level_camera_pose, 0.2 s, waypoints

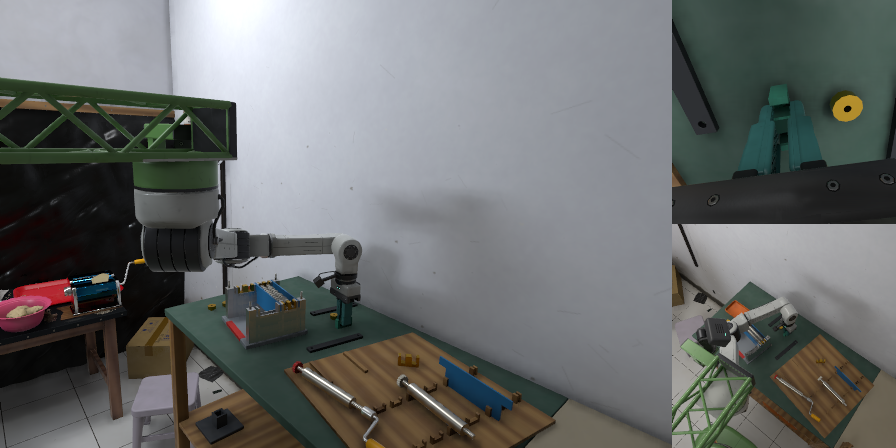R 44 545 1155, 0 100 0, -54 0 84, 14. Base. Camera 569, 1 21 98, 100 -4 0
R511636539500600500446500584014 B500500500

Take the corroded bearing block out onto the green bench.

R511636539500600500446500584025
